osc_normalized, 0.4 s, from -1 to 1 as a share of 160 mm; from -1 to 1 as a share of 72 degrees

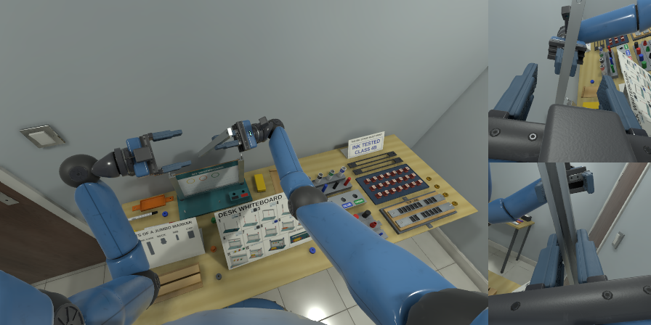R 562 82 524, -48 86 19, 76 29 59, 20. L 484 169 581, 48 -86 -19, -76 -29 -59, 75. Base. Head 0 52. Camera 106 1 998, 62 0 -78, 0 -100 0

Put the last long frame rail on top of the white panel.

[0.000, -0.001, -0.002, 0.000, 0.000, 0.000, 0.79, 0.030, -0.012, -0.030, 0.000, 0.000, 0.000, -0.59, 0.002, -0.001, 0.000, 0.000, 0.000]
